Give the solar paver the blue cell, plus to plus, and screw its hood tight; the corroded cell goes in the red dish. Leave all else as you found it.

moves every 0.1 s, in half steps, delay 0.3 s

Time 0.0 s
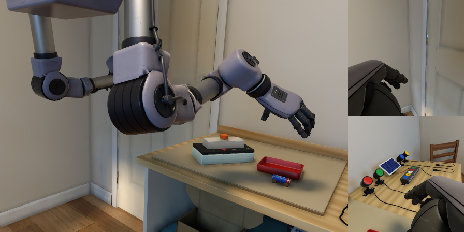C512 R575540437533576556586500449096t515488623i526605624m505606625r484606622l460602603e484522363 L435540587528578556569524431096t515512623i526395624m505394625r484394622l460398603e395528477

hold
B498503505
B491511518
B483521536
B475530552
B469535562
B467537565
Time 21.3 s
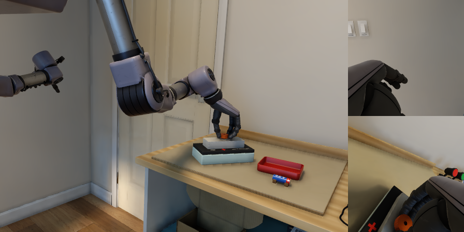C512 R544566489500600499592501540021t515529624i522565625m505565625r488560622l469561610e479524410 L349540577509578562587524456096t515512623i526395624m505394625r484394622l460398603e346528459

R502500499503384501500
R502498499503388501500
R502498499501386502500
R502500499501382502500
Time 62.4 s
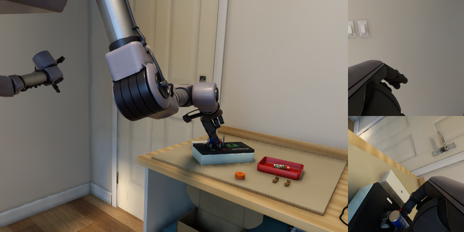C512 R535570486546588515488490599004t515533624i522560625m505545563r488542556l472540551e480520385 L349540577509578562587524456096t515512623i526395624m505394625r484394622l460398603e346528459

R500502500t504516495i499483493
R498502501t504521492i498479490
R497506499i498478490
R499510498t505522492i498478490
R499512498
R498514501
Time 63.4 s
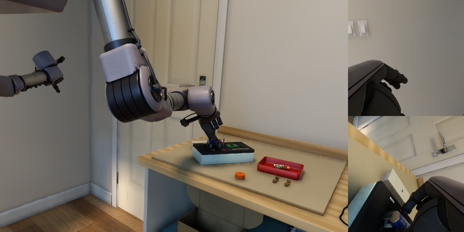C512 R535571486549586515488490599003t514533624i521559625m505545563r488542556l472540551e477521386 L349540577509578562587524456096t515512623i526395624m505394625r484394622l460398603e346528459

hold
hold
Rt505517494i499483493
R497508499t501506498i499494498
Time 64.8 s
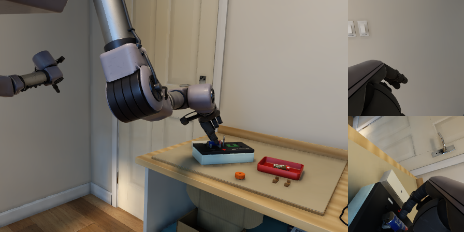C512 R535568486549586515488490599009t514530624i522562625m505545563r488542556l472540551e478521385 L349540577509578562587524456096t515512623i526395624m505394625r484394622l460398603e346528459

R501494536499498496500t501496500i501506500m500500505r500499505l500499504
R501498542t500498500i500502500m500500504r500499504l500499504
R499504548499498496500t500495500i500505500l500499503
R501506549t500498500i500502500r500500501
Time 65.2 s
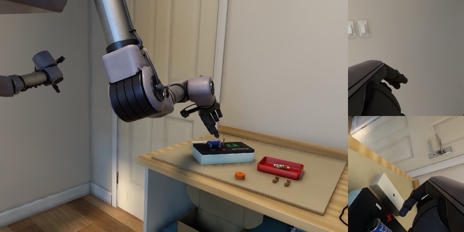C512 R535564490549586515487490599014t515526624i522567625m505543570r489541561l473539555e479522389 L349540577509578562587524456096t515512623i526395624m505394625r484394622l460398603e346528459

R502510551499498496500t500495500i500505500r500500501
R501512549t500498500i500502500
R499514549499498496500t500495500i500505500
R501516547t500493500i500507500
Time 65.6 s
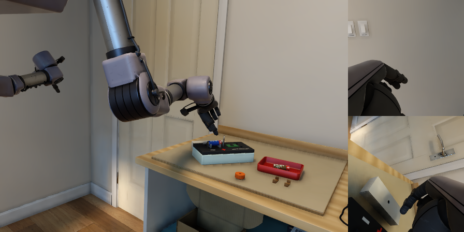C512 R536564500551584515486492599020t515522624i523571625m505543574r489540565l473538559e475525400 L349540577509578562587524457096t515512623i526395624m505394625r484394622l460398603e346528459

R499518543t500490500i501509500
R500518539499498496500t500489500i501510500
R501522530
R500524523
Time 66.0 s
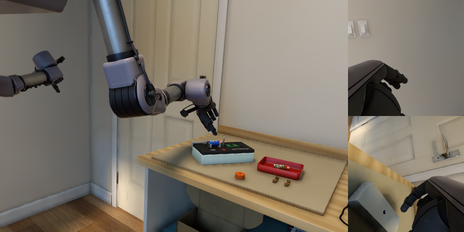C512 R536567510553584514484493599028t515517624i523577625m505543574r489540566l473538559e473525412 L349540577509578562587524457096t515512623i526395624m505394625r484394622l460398603e346528459

R501516513501500497500
hold
hold
hold
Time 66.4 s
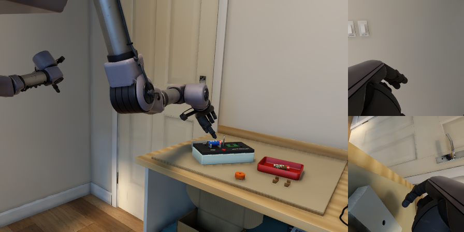C512 R536572517554583514483494598043t515507624i524586625m505543574r489540566l473538559e471525420 L349540577509578562587524457096t515512623i526395624m505394625r484394622l460398603e346528459

R501518502
R502536499t501503500i500497500
R500540500t500507500i499494500
R500534500t500510500i499491500
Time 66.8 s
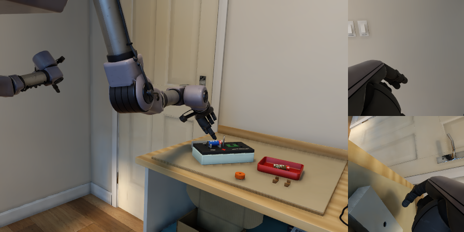C512 R536573518555582515483494598043t515507624i524586625m505543574r489540566l473538559e471525421 L349540577509578562587524456096t515512623i526395624m505394625r484394622l460398603e346528459

R500528500t500511500i499490500
R501522497t500504500i499490500
R499514498t500499500i500498500
Rt501504499i500494499m500500498r500500497l500500498
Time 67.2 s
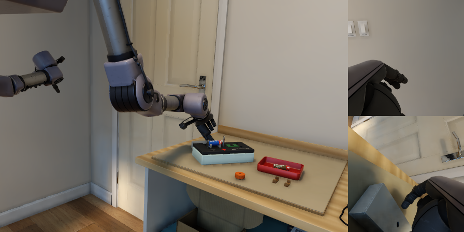C512 R536580518555582515483493598034t515512624i524581625m505543574r489540566l473538559e471525423 L349540577509578562587524456096t515512623i526395624m505394625r484394622l460398603e346528459

Rt502511499i499490498m500500497
Rm500500497r500500497l500500497
Rt502515498i499486498m500500497r500500497
Rt502515498m500500497l500500498
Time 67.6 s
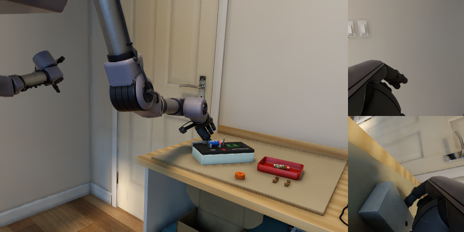C512 R536583518555582515483493598030t514515624i523576625m505543573r489540565l473538559e471525423 L349540577509578562587524456096t515512623i526395624m505394625r484394622l460398603e346528459

R502496499i499485498m500500497r500500497l500500498
R501480497m500500497r500500497l500500498
R503460492
R509444473i499486497m500500497r500501497l500501498
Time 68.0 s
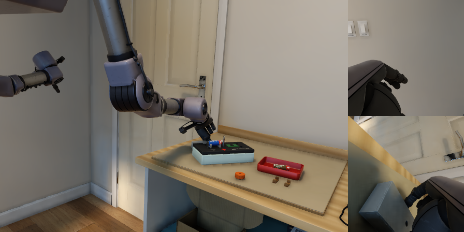C512 R536583518555582515483493598028t514516624i523575626m505543569r489540561l473538556e471525423 L349540577509578562587524456096t515512623i526395624m505394625r484394622l460398603e346528459

R514430448
R522422421
R525422409m500501498r500501499l500501498
R527434408
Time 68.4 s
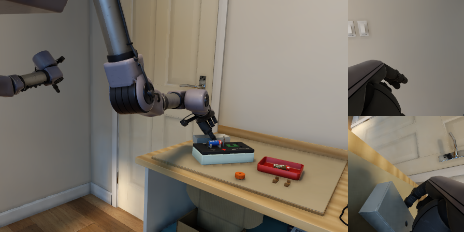C512 R537574514555582515483493598028t514516624i523575626m505543565r488541557l473538553e472525419 L349540577509578562587524456096t515512623i526395624m505394625r484394622l460398603e346528459

R523456421
R515484443
R509508467
R503514486
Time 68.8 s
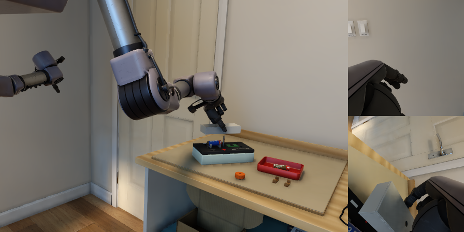C512 R542559495555582515483493598029t514516624i523575626m505544563r488542556l472539551e481522397 L349540577509578562587524456096t515512623i526395624m505394625r484394622l460398603e346528459

hold
hold
hold
R500518500500502500500
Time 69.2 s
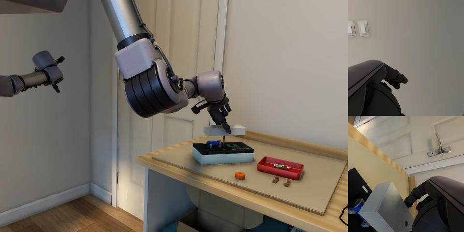C512 R544559489555582515483493598029t514516624i523575626m505544563r488542556l472539551e486518387 L349540577509578562587524456096t515512623i526395624m505394625r484394622l460398603e346528459

R500534500501502502500
R500538500
R501532502
R500526500
R498520501
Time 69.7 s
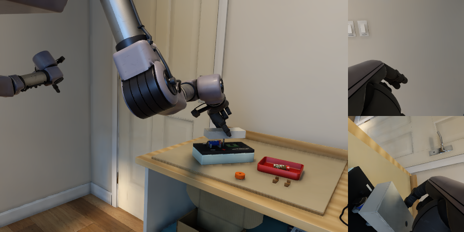C512 R544563489555582514484493599029t514516624i523575626m505544563r488542556l472539551e485519388 L349540577509578562587524456096t515512623i526395624m505394625r484394622l460398603e346528459

R500518500
R500516500
R500512500
hold
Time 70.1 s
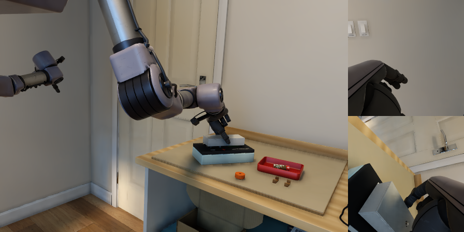C512 R544569489554583515484493599029t514516624i523575626m505544563r488542556l472539551e482521390 L349540577509578562587524456096t515512623i526395624m505394625r484394622l460398603e346528459

hold
Rt502511499i499490498m500501500r500501500l500501500
R499500498t501504500i500496500m500501500
Rt500499500i500501500m500499500r500499500l500499500
Rm500499500r500499500l500499500
Rt500499500i500501500
hold
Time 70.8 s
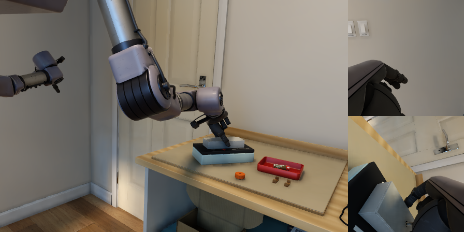C512 R544571489555582515484493598030t514515624i523575626m505545563r488543556l472540551e482521390 L349540577509578562587524456096t515512623i526395624m505394625r484394622l460398603e346528459

Rt500497500i500503500
R500498500t500498500i500502500m500500501
R501482502t501496500i501505500m500500503r500499502l500500502
R501466502t501499500i500502500m500500506r500499505l500499505
R502470499t501496500i501505500m500499507r500498506l500498505
R500484500t500494500i500506500m500500506r500499506l500499505
R500492500t500491500i501509500m500500505r500500505l500500504
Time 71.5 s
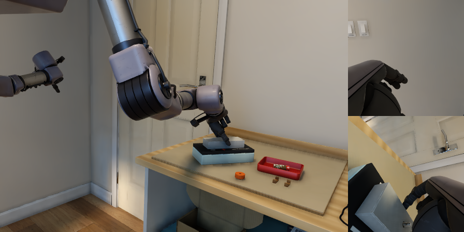C512 R544569489555583515484493598037t514511624i524581626m505544565r488541557l473539552e482521390 L349540577509578562587524456096t515512623i526395624m505394625r484394622l460398603e346528459

R500492500t500494500
R500492500m500500502
R500494500r500500501
R500496500
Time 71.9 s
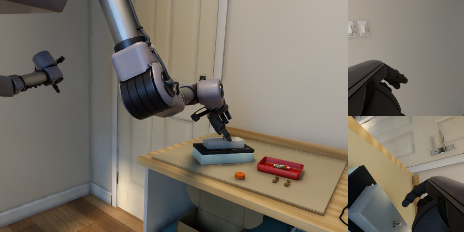C512 R544565489554583515484493598047t515504625i524588626m505543573r489540564l473538559e484520389 L349540577509578562587524456096t515512623i526395624m505394625r484394622l460398603e346528459

hold
hold
hold
Rt500498500i500503500m500500504
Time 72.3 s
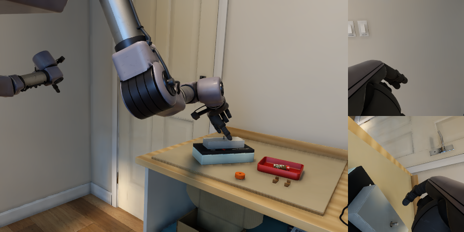C512 R544564489555583515484493598050t515502624i524590626m505543574r489540566l473538559e484519388 L349540577509578562587524456096t515512623i526395624m505394625r484394622l460398603e346528459

Rt500494500i501508500m500504522
Rt500490499i501511499m500527543
Rt501489499i501511499m500552545
Rt501492498i501507498m500556527
Rt500496499m500538507
Rm500517500
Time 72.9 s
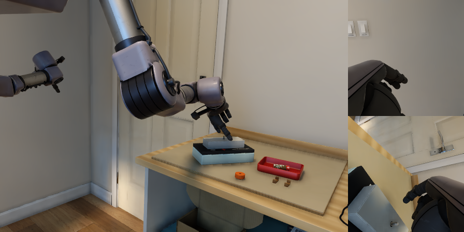C512 R544564489555583515484493598062t515496624i525598626m505548598r489540566l473538559e484519388 L349540577509578562587524456096t515512623i526395624m505394625r484394622l460398603e346528459

Rt500499500i500501500
hold
hold
R503492497501496502500t500502501i500497501m500498500
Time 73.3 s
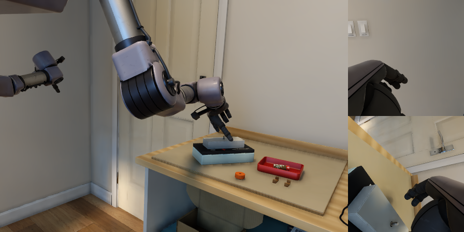C512 R544564489555583515484493598096t515488623i526605624m505604625r489540566l473538559e484519388 L349540577509578562587524456096t515512623i526395624m505394625r484394622l460398603e346528459

R503484492498492507500t500505502i499495502
R506484487497488510500m500496500
R504488481497486510500t500502501i500496501m500499500
R503492475497484510500t500505501i500494500m500496500r500500499l500500499
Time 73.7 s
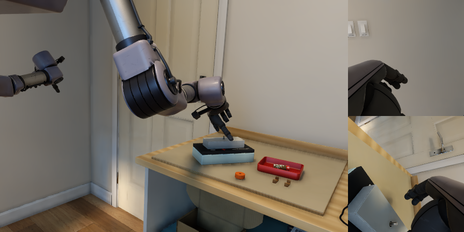C512 R544563489553583516482493598096t515488623i526604625m505605626r489540566l473538559e485519387 L349540577509578562587524456096t515512623i526395624m505394625r484394622l460398603e346528459

R505494473495482510500t500503500i500500499m500498500r500500501l500499500
R507498467494482513500t500504500i500499499m500496500
R508500465494480513500i500497500m500495500r500500501l500500501
R509504460492480514500i499495500
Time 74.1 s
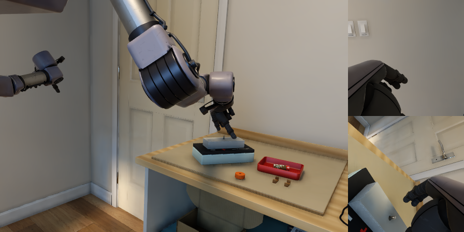C512 R545561484546587519472494596091t515494625i525597626m505602625r489540565l473538559e495512381 L349540577509578562587524456096t515512623i526395624m505394625r484394622l460398603e346528459

R508506459492478514500t500502499i500495500m500495500
R508508459492478514500t500504499i500496500m500495500
R509512456490478514500i500495500m500495500
R508512454490478514500t500505500i500495500m500495500
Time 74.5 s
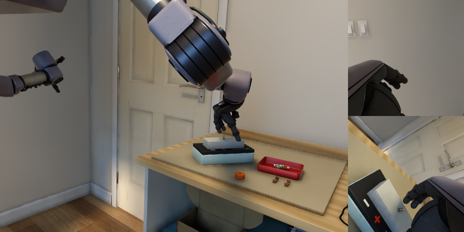C512 R546561477535592520459495591083t515497625i525594626m505596625r489540567l473538560e507499375 L349540577509578562587524456096t515512623i526395624m505394625r484394622l460398603e346528459

R508512454490478512500t499505500i500495500m500495500
R508514454490478512500i500496500m500495500
R509516456488478513500t500504500i500496500m500495500
R508516459487478511500t500504500i500496500m500495500
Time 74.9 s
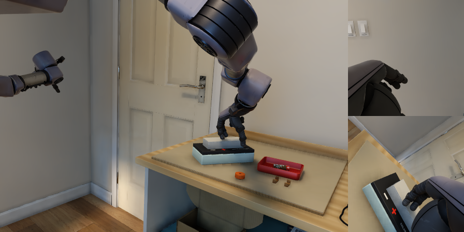C512 R547564467523595519445496584072t516502624i524588625m505590625r489540567l473538560e516487373 L349540577509578562587524456096t515512623i526395624m505394625r484394622l460398603e346528459

R506516459489478511500t500504500i500495500m500495500
R507518461489480511500t500504500m500495500
R506518466488482509500t500504500i500496500m500495500
R506518470488482507500t500504500i500496500m500495500
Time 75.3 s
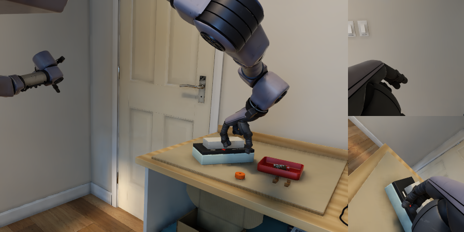C512 R549567458512598514433498574061t515507624i524583625m505584625r489540567l473538560e519485375 L349540577509578562587524456096t515512623i526395624m505394625r484394622l460398603e346528459

R506518472488482507500t500504500i500496500
R505520474486480508500t500504500
R504522477486478508500t500504500
R502516489491484505500i500498500m500498500r500500499
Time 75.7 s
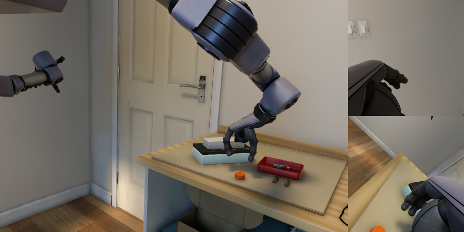C512 R550571450505600508423499564051t515512624i523578625m505578625r489540567l473538560e518489380 L349540577509578562587524456096t515512623i526395624m505394625r484394622l460398603e346528459

Rt500507499i500496499m500496499r500500498l500500498
Rt500502500i500501500m500500499r500500499l500500499
Ri500502500m500501500l500499500
R500502500t500500501i500500501m500500501r500500501l500500501
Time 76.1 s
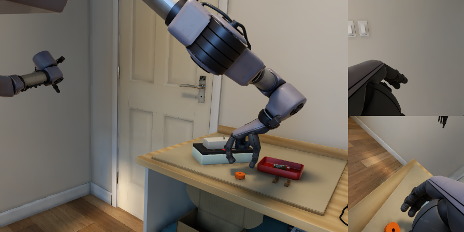C512 R550575446500600501415499553045t515516624i523576625m505576625r489540566l473538560e516495388 L349540577509578562587524457096t515512623i526395624m505394625r484394622l460398603e346528459

R500512500t500503500i500498500m500498500
R498524501t501509498i500495499m500496499r500500498l500501498
R497532503t500502500i500498500m500498500r500500501l500500501
R497536503t500504500i500498500m500499500r500500499l500499500
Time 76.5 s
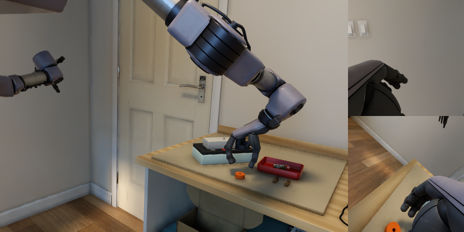C512 R550575446500600500415500553042t515518625i523575626m505575625r489540566l473537559e516496389 L349540577509578562587524456096t515512623i526395624m505394625r484394622l460398603e346528459

R498534501t499498501i500500501r500500501l500500501
R500526500t500502500i500497500m500496500
R500514500t500505500i499494500m500493500
Rt500509500i499491500m500490501
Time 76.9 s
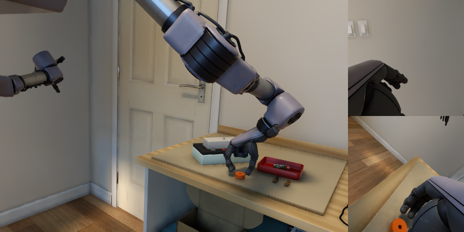C512 R550582447500600501415499553034t515524624i523572625m505573625r489540565l473537559e514500393 L349540577509578562587524457096t515512623i526395624m505394625r484394622l460398603e346528459

Ri499492500m500493500
R502500499t500506498i500497499m500498499r500500499l500500499
Rt501513496i500495498m500496497r500500497l500500497
Rt502519493i500493497m500494496
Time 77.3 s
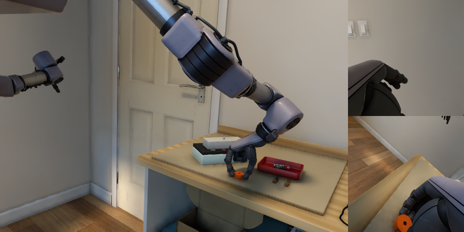C512 R550585447500600501415500553023t515528625i522566626m505566626r489540566l473538559e513501396 L349540577509578562587524456096t515512623i526395624m505394625r484394622l460398603e346528459

Rt502517495m500493497r500500497
Rt502517495i499490497m500491497r500500497l500500498
R500490504m500490497l500500498
R497470510r500500497l500500498
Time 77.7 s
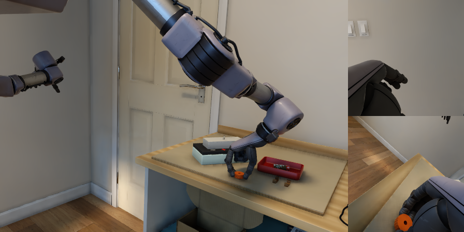C512 R550585447500600500415500553021t515530624i522566625m505566625r489540563l473538557e513501396 L349540577509578562587524456096t515512623i526395624m505394625r484394622l460398603e346528459

R495450532r500501497l500501498
R492438563500498500500
R487434595r500501498l500501498
R484434615500498500500
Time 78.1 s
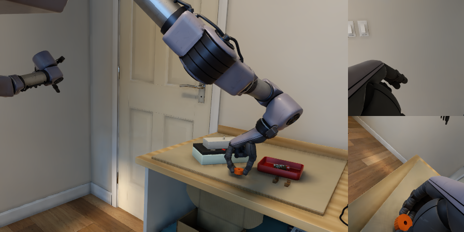C512 R550581448500600500415500553021t515530624i522566625m505565625r489540560l473538555e514500394 L349540577509578562587524456096t515512623i526395624m505394625r484394622l460398603e346528459

R483442620498496501500
R483450618r500501499l500501498
R484466600500498500500
R490486570500498500500
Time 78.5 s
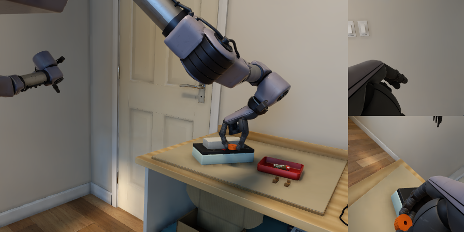C512 R547567469500600500415500552021t515530624i522566625m505565625r488541557l473539552e514501401 L349540577509578562587524457096t515512623i526395624m505394625r484394622l460398603e346528459

R494500541
R496502517
hold
hold
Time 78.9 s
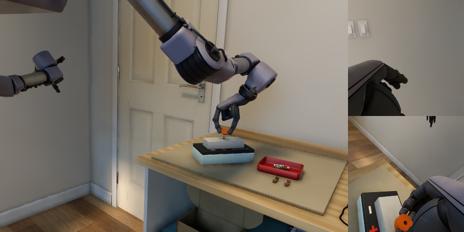C512 R544561487499600500414500550021t515530624i522566625m505565625r488542556l472540551e511503421 L349540577509578562587524457096t515512623i526395624m505394625r484394622l460398603e346528459

hold
R504502499502474499500
R506504498502448499500
R503504503500438500500
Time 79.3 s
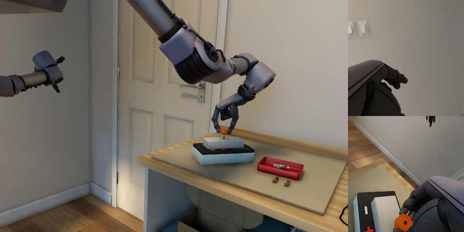C512 R544561488500600500414500550021t515530624i522566625m505565625r488542556l472540551e510503424 L349540577509578562587524456096t515512623i526395624m505394625r484394622l460398603e346528459

R501502504498436501500
R501502502497436499500
R501502502499438498500
R498504501500460500500
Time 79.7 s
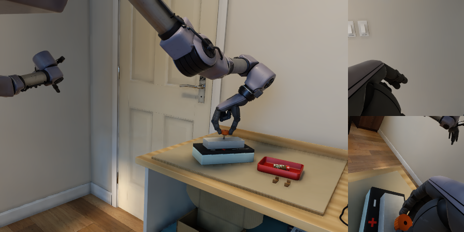C512 R545562488500600501402500518021t515530624i522566625m505565625r488542556l472540551e509499436 L349540577509578562587524457096t515512623i526395624m505394625r484394622l460398603e346528459

R497504499
R499506498
R502510499
R501510502
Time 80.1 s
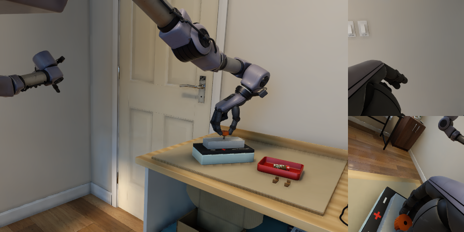C512 R544563489500600501401500483021t515530624i522565625m505565625r488542556l472540551e507490452 L349540577509578562587524457096t515512623i526395624m505394625r484394622l460398603e346528459

R500510500e504464528
Re504472522
hold
hold
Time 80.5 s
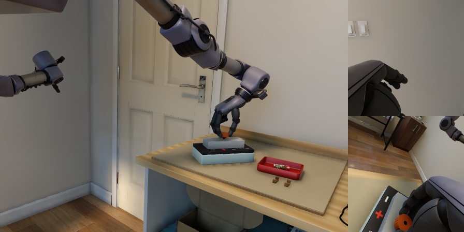C512 R545565488500600501401500483021t515530624i522566625m505565625r488542556l472540551e508487455 L349540577509578562587524456096t515512623i526395624m505394625r484394622l460398603e346528459

hold
R500502500499514498500e497548465
R497502499499530498500
R497502497499550498500
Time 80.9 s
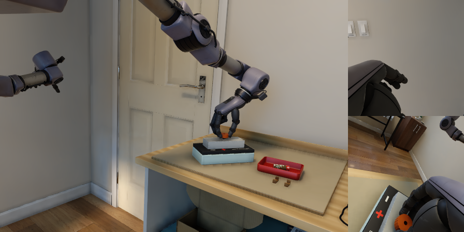C512 R544565489500600500401500483021t515530624i522565625m505565625r488542556l472540551e508483458 L349540577509578562587524456096t515512623i526395624m505394625r484394622l460398603e346528459

R499504498500568500500
R499504498502590499500
R499504498502608499500
R497502499503612501500
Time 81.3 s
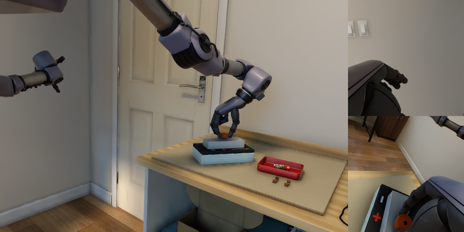C512 R544565489501600499400501509021t515530624i522565625m505565625r488542556l472540551e508495446 L349540577509578562587524456096t515512623i526395624m505394625r484394622l460398603e346528459

R498502501503614501500
R498502501502614499500
R498502501502616499500
R499502503504618499500
